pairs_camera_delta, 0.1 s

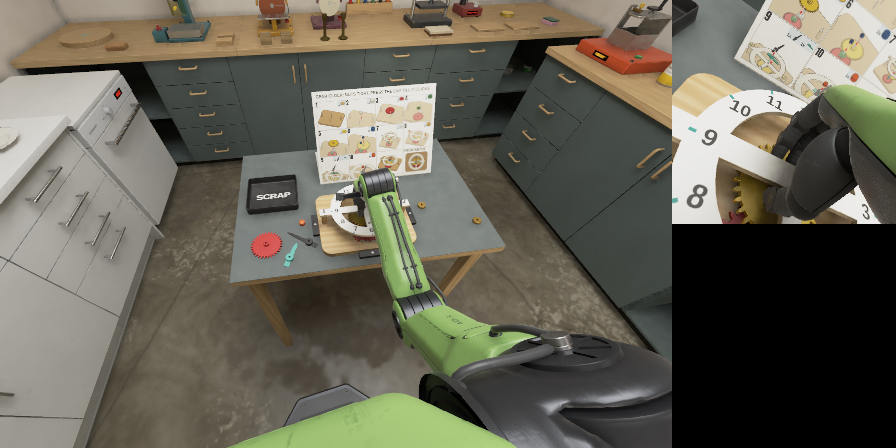R 71 -48 796, 0 61 79, -4 -79 61, 26, tips 15 26 124, 24 67 125, 6 68 126, -10 40 66. Base. Camera 669, 0 -61 -79

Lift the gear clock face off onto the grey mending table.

position x=+0 y=+0 z=+0 rotation rx=+0.0 ry=+0.2 rz=+0.0 grip=-5 thumb thumb_x=+0 thumb_y=+4 thumb_z=+0 index index_x=+0 index_y=-5 index_z=+0 middle middle_x=+0 middle_y=+1 middle_z=+0 ring ring_x=+0 ring_y=+0 ring_z=+0 | base forward=+0 left=+0 turn_left=+0.0
